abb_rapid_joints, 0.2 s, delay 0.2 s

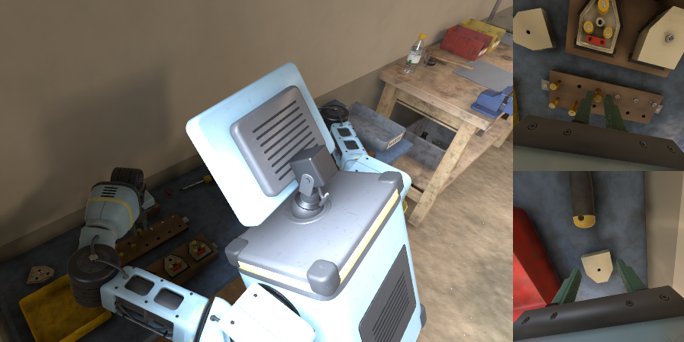R joints 117 52 -94 84 90 -86 -47, 570 -360 42, 0 0 -100, 98 -19 0, 64. L joints 123 23 -100 78 -84 83 -136, 587 124 56, 0 0 -100, -18 -98 0, 22. Torso joints 389. Base. Camera -72 498 973, 40 -61 -68, -79 -61 7
T_ROB_R: MoveAbsJ [117.2,52.2,-93.6,84.0,89.9,-85.6,-47.1], vmax, fine, tool0;
T_ROB_R: g_MoveTo 64.4;
T_ROB_L: MoveAbsJ [122.5,22.8,-99.7,77.8,-84.4,83.2,-136.3], vmax, fine, tool0;
T_ROB_L: g_MoveTo 22.3;
Set_torso [389.0];
Set_base [0.0,0.0,0.0];

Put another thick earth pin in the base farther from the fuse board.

T_ROB_L: g_MoveTo 0.3;
